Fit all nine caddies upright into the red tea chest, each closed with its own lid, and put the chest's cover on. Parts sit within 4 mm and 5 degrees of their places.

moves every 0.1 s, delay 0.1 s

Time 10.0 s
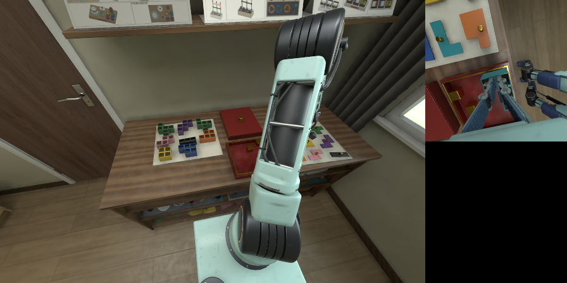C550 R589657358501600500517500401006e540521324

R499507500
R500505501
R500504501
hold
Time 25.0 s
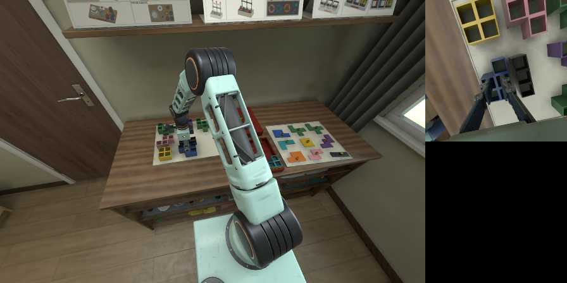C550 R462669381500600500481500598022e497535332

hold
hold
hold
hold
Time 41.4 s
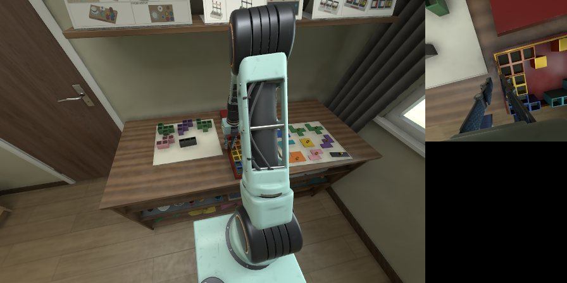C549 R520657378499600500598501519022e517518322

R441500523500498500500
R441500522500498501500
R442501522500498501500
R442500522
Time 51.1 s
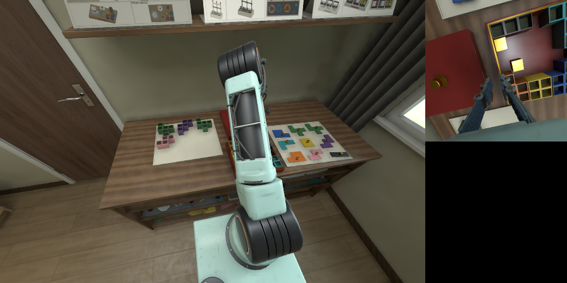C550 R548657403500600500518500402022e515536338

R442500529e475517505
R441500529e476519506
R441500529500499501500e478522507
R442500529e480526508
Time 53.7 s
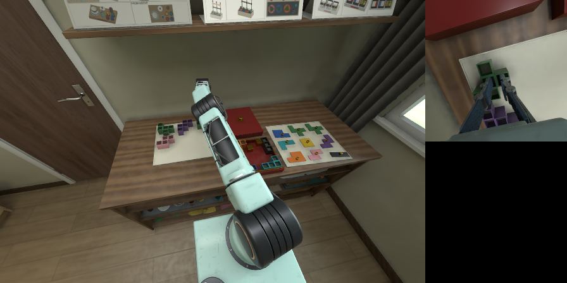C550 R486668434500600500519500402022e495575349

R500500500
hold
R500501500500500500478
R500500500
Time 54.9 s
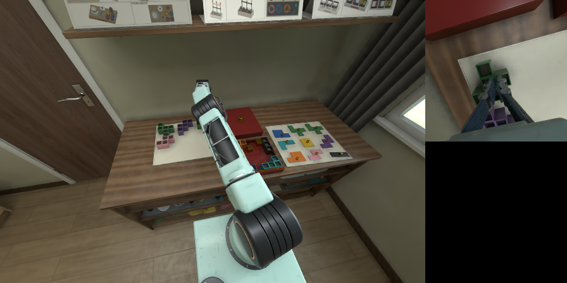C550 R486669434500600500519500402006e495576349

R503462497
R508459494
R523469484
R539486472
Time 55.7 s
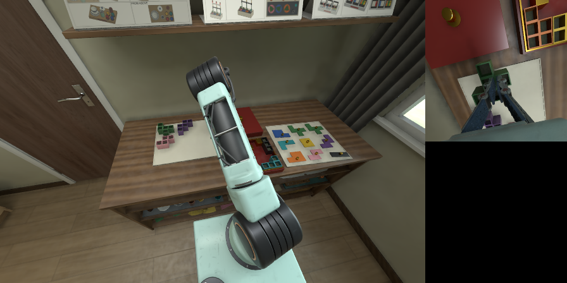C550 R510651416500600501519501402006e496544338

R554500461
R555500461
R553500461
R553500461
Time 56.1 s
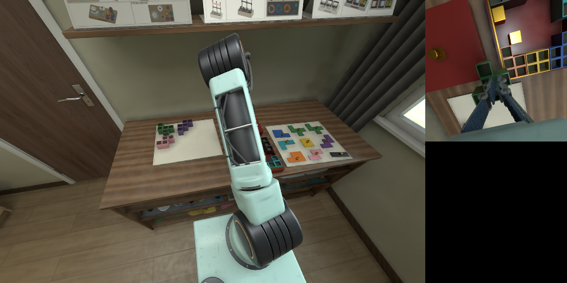C550 R533651399499600501519501402006e505531332

R554500461
R554500462
R553500462499501499500
R553500462
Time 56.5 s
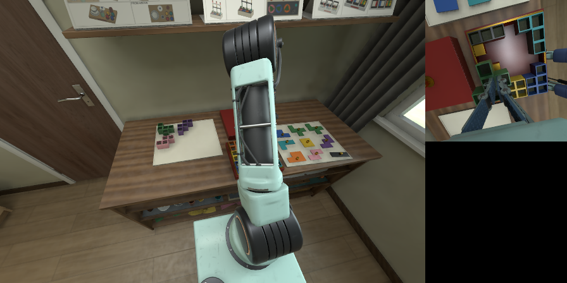C550 R556651382499600500518500402006e516524328

R548501465
R542503470
R529505479e515501500
R517507488e508503503
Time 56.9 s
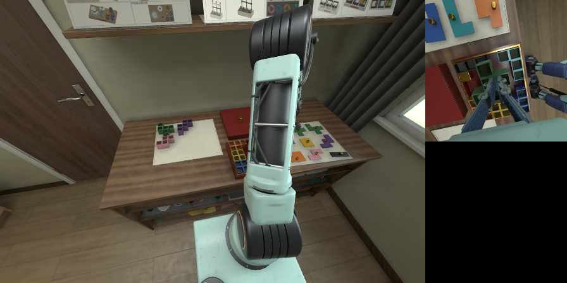C549 R576652367500600500518500402006e528520325

R507506495e503503503
Re501501502
hold
hold
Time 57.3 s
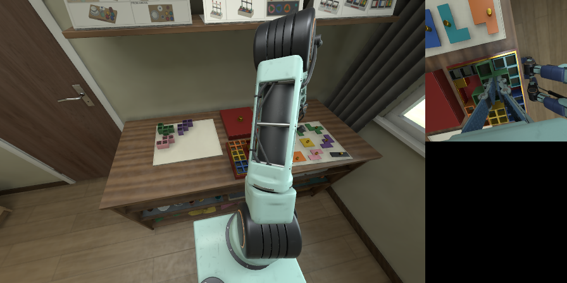C550 R579654365500600500518500402006e531521326

hold
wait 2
R498503500501501500500
R497506499
R498507499500501500500
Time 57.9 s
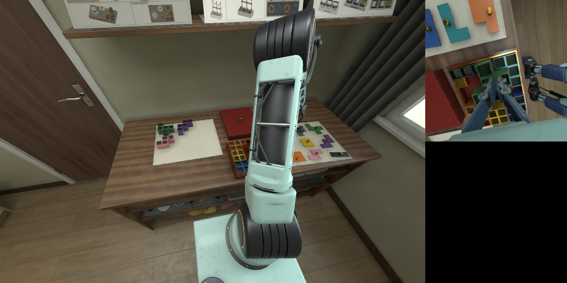C550 R578655365500600500517500401006e531521326

R500507500
R500510500
R500513500
R500509500
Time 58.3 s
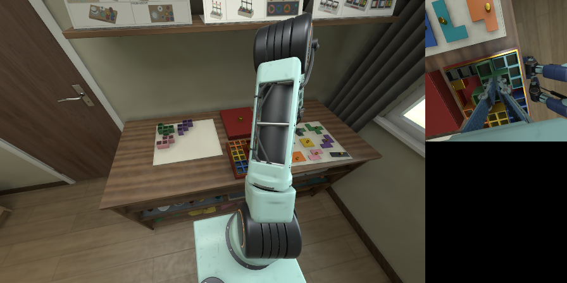C550 R578659365500600500516500401006e531523328

hold
hold
R500508500
R500516500
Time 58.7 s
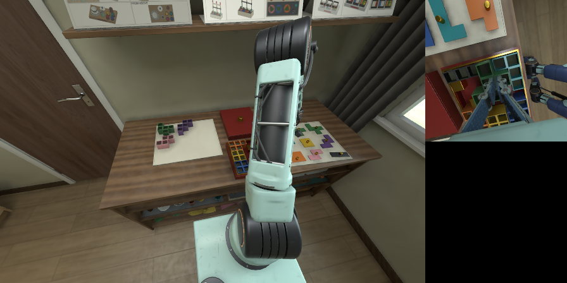C549 R578661365500600500516500401006e532524329

R501517501
R501512501
R500507500
R500503500500500500516
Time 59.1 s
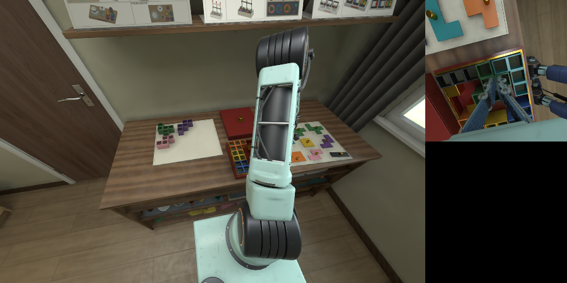C550 R578667365500600500516500401006e534528332

R500501500
R500501500
hold
hold
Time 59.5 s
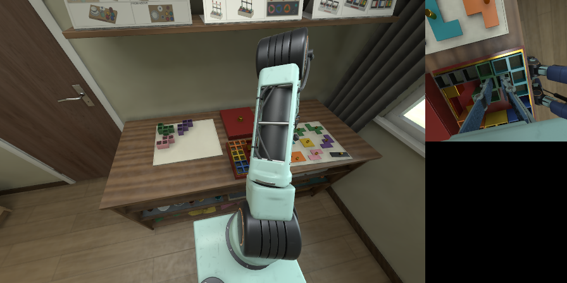C550 R578668365500600500516500401022e534528333

hold
R500488500
R497477501
R481474507
R463478515
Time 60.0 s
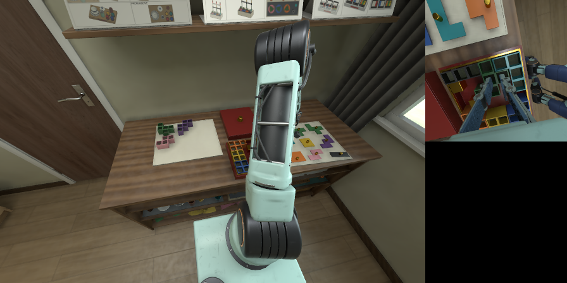C549 R577661366500600500516500401022e532526330

R449487521
R442496524
R440500524500499501500
R440500524e465507500
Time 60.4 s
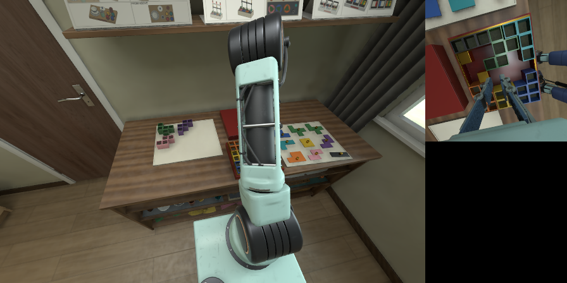C550 R554657375500600500516500401022e519523327

R439500524e464509500
R439500525
R440500525
R441500525
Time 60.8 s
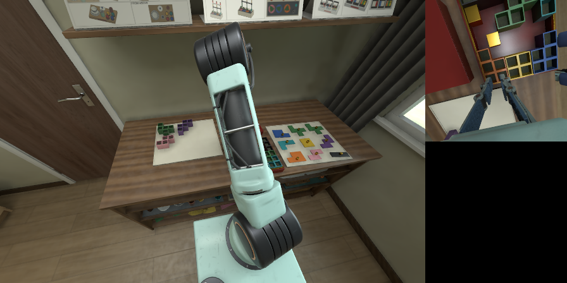C550 R528657386500600500517500401022e503526327

R439500525
R439500524500499500500
R440500524
R442500524501499501500
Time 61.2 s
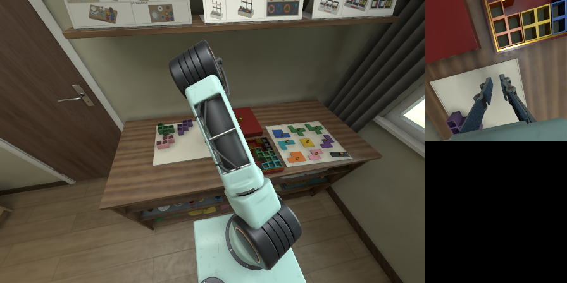C550 R502657397501600499518499402022e490533327

R448502521
R456504518
R470506512
R484507507
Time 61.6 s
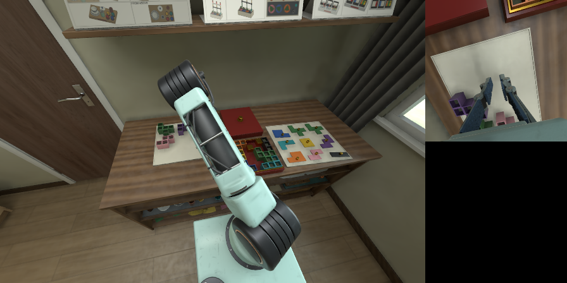C550 R481658406501600500518500402022e482543330

R494505503
hold
hold
hold
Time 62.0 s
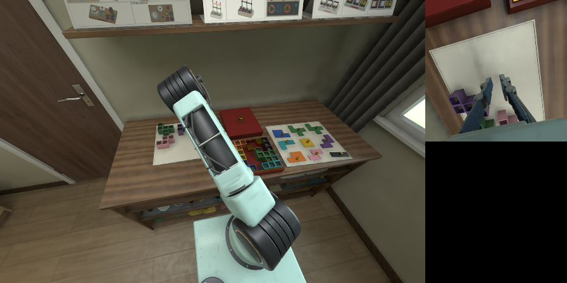C550 R478660407500600500518500402022e480546331

R500500500
hold
B500501500
B500504500
B500510500
B500515500
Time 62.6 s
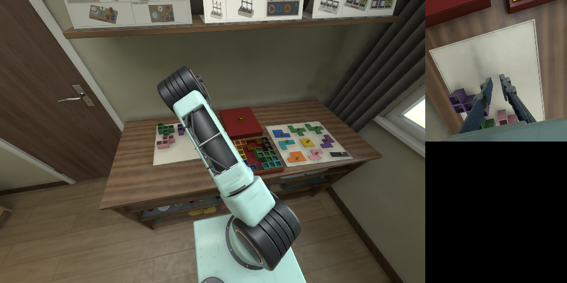C550 R478660407500600500518500402022e480546331

B500520500
B500524500
B500529500
B500532499
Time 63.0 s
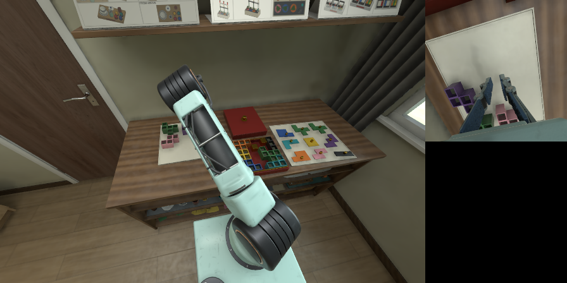C550 R478660407500600500518500402022e480546331

B500534499
B500535500
B500535500
B500535500
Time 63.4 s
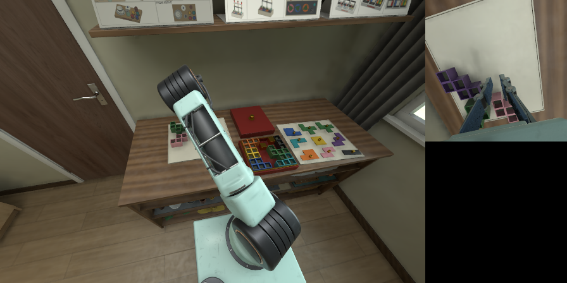C550 R478660407500600500518500402022e480546331

B500535500
B500535500
B500532500
B500529500
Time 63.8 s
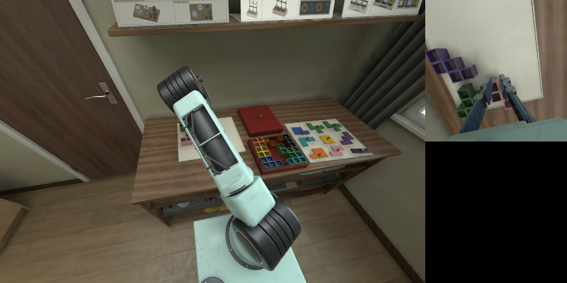C549 R478660408500600500518500402022e481546331

B500525499
B500521499
B500517500
B500513500
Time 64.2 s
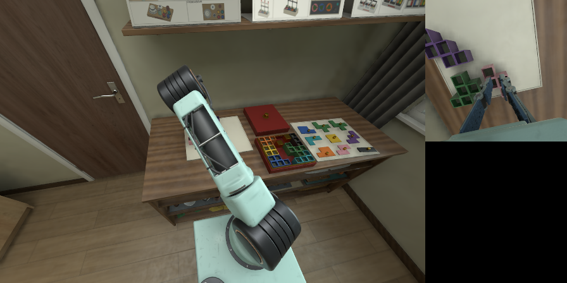C550 R478660407500600500518500402022e481546331

B500507500
hold
hold
hold
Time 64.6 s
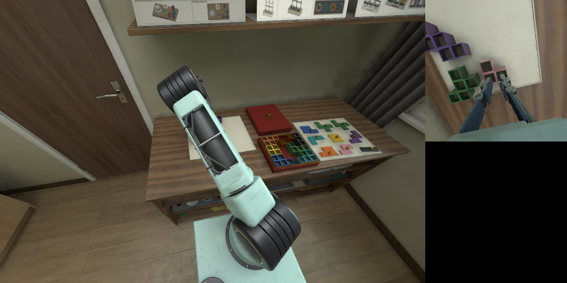C550 R478660407500600500518500402022e480546331

hold
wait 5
R500501500
R500507500
R500513500
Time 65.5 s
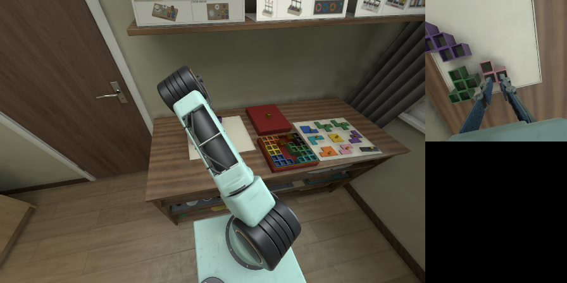C550 R478660408500600500518500402022e480546331

R500515501
R499514500
R499513500
R500510500
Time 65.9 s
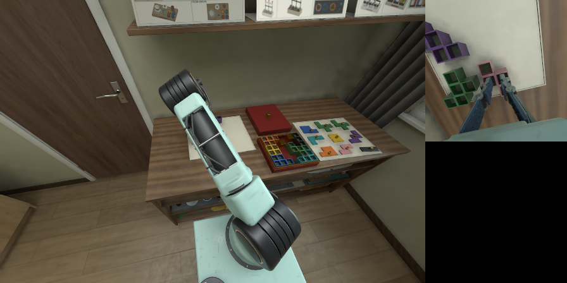C550 R478666408500600500518500402022e480549332

R501506500
R501503500
hold
R500501500
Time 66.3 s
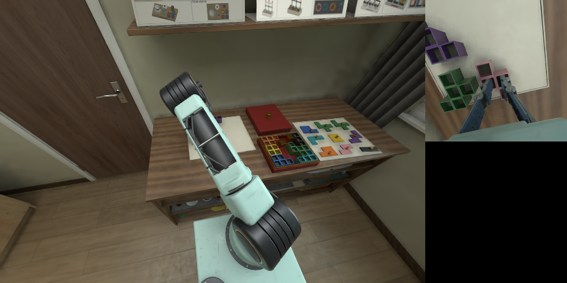C549 R478669408500600500518500402022e480551333

R500500500500499500478
hold
hold
hold
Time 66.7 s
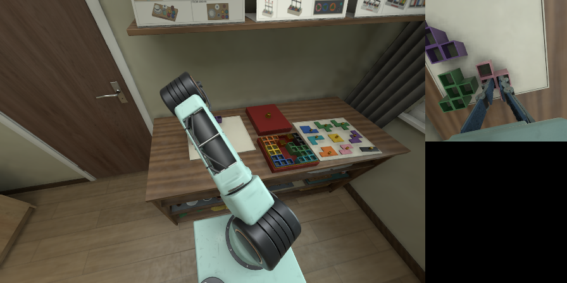C550 R478669408500600500519500402010e480551333

hold
hold
hold
hold
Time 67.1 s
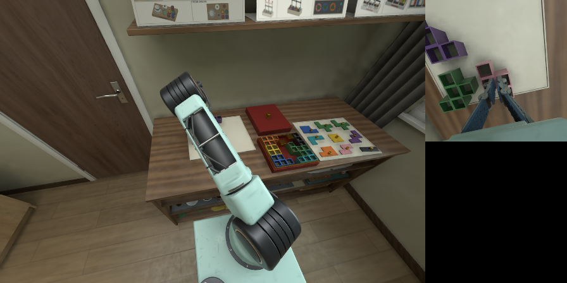C550 R478669408500600500519500402006e480551333

R500488500
R501475499
R504462499500499500500
R511458498500496500500
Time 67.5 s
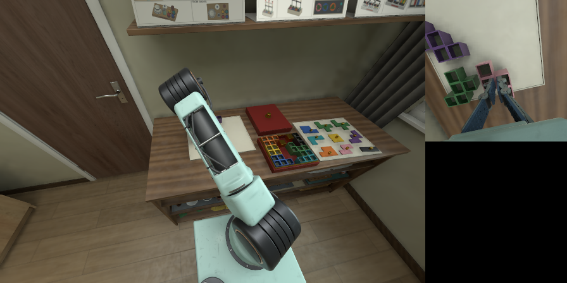C550 R478662407500600501519501402006e480548332

R532469495500489500500
R554486491499482499500
R564496489499479500500
R564499489500478500500
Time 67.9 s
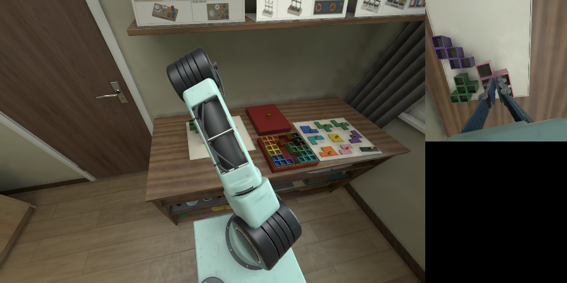C550 R495651404500600500539500408006e488536329

R565500489500477499500
R566500489500477499500
R565500489500477499500e534491503
R567499489500477499500e534493503
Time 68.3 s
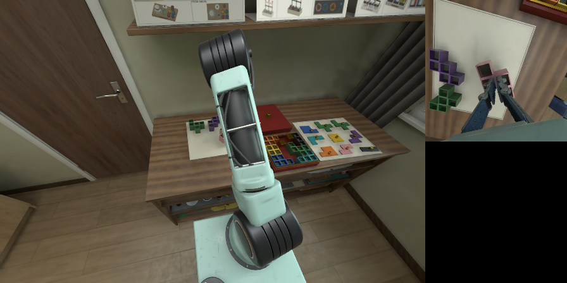C550 R524651399500600501567501426006e505529330

R565499489500477499500
R566500489500477499500
R566500489500478499500
R566499489500477499500
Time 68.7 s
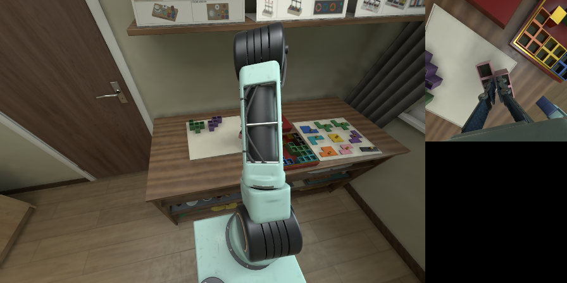C550 R552651394500600501589501453006e521526331

R566499489500477499500
R566500489500477499500
R565500489500477499500
R564500489500478499500
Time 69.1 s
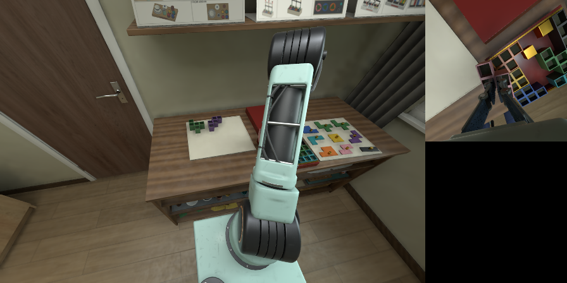C550 R581651389500600500599500487006e539527331

R559501489500480499500
R549503491500483500500
R533506494500488500500
R519508497500493499500
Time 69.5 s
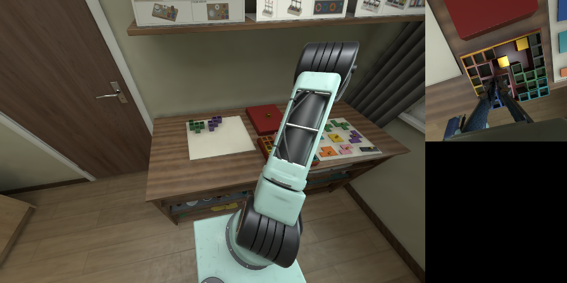C550 R605652384499600500599501515006e556531329

R507505499
hold
R500500500
hold
hold
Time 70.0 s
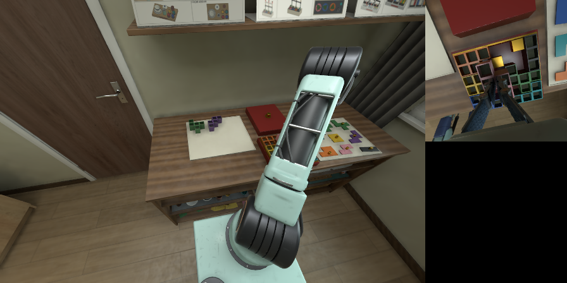C550 R608654384500600500598500519006e559534330

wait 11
R498503500500501500500
R497507499500502500500
R498508499
R500508500
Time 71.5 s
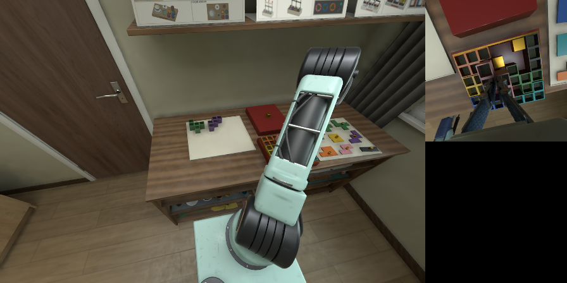C550 R607655384500600500599500517006e559534330

R500511500
R500513500
R500508500
hold
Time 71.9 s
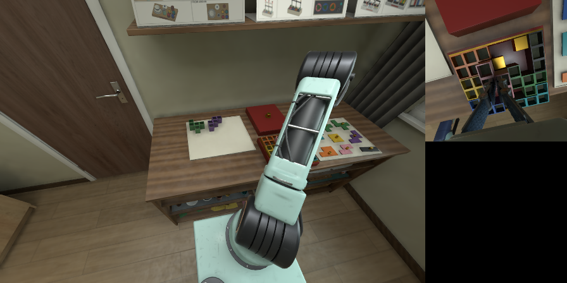C550 R607660384500600500599500517006e560536331

hold
R500508500
R500516501
R500517502
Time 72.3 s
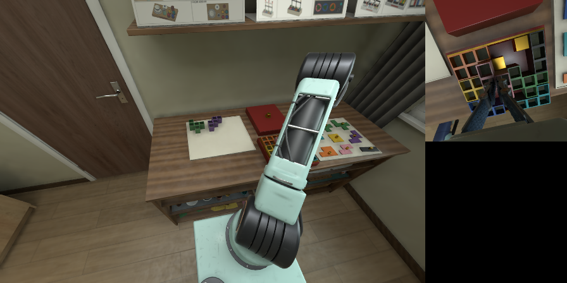C549 R607662384500600500599500517006e560537332

R500512502
R500507501
R500503500500500500516
hold
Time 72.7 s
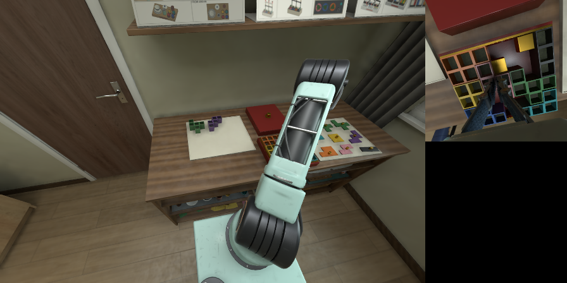C550 R607668384500600500599500517006e561541334

hold
hold
hold
hold
R500489500
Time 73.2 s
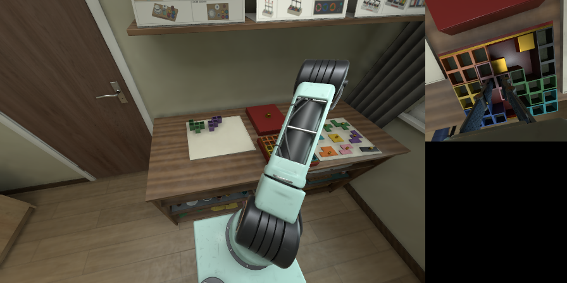C550 R607668384500600500599500517022e562541334

R497478501500499500500
R482473508500493500500
R466477515500486500500e478485498
R451486522500480500500
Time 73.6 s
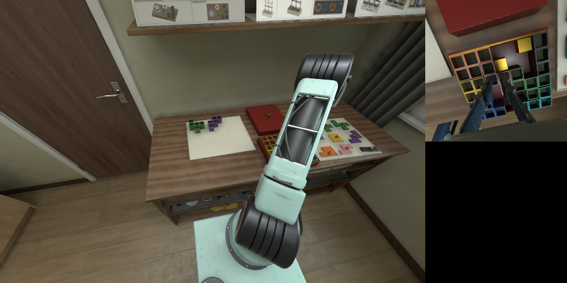C549 R604660386500600500598500521022e559536332

R444495525500477500500
R442500527500476500500
R442500527500476500500
R442500526500476500500
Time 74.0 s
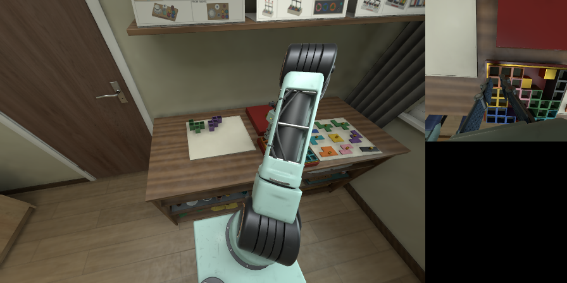C550 R581657396500600501586500552022e548533334

R440500527500475500500
R440500527500475500500
R441500527500476500500
R443500526500477501500
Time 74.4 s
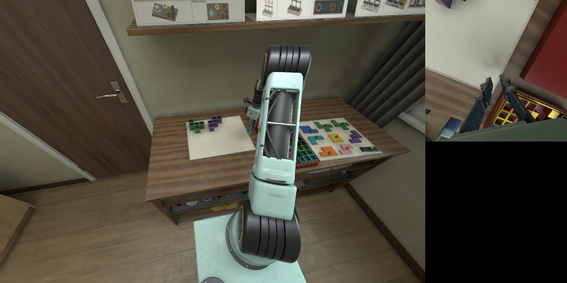C550 R555657408500600500560500580022e538536338

R442501526500476501500
R442500526500476500500
R441500526501476500500
R442500527501476500500
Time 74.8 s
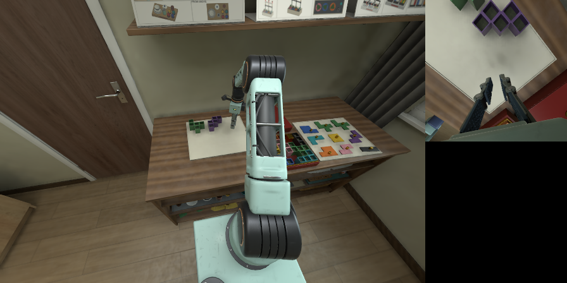C550 R530657420500600499528501596022e529543344

R443500526501476500500
R450502523500479501500
R457504519500483501500
R472507513501489500500
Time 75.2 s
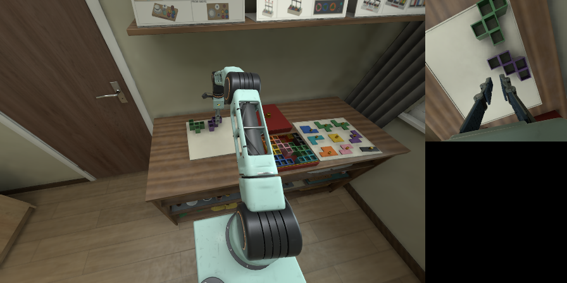C549 R506657431500600499493501600022e518557350

R485508508501494500500
R494505504501497501500
hold
R500499500
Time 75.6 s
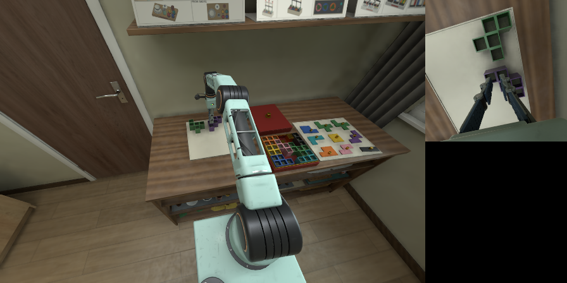C550 R497660435500600500481500598022e514566352

hold
hold
R500506500
R500513500
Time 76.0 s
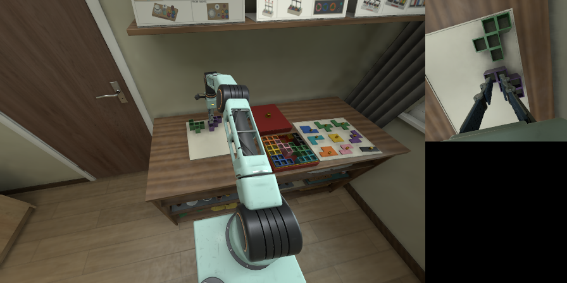C550 R497660435500600500481500598022e514565352

R500516500
R500514501
R500512501
R500511500
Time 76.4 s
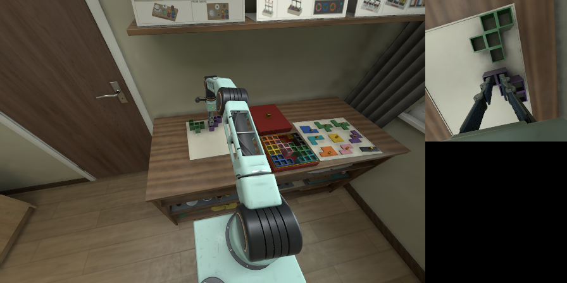C549 R497665435500600500481500598022e514569353

R500507500
R500503500
hold
R500500500500501500478
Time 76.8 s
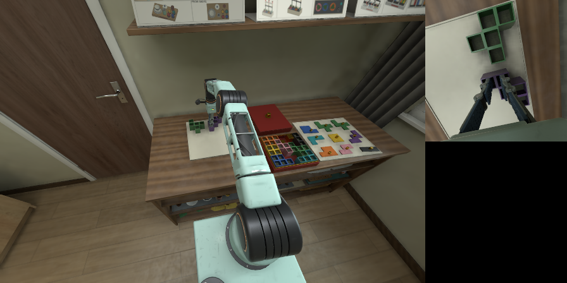C550 R497669436500600500481500598022e514571353

hold
hold
hold
hold
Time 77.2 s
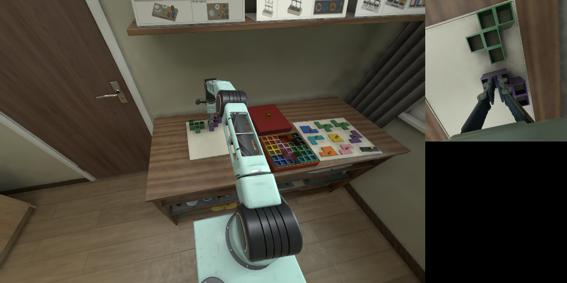C550 R497669436500600500482500598006e514571353

hold
hold
hold
R500489499
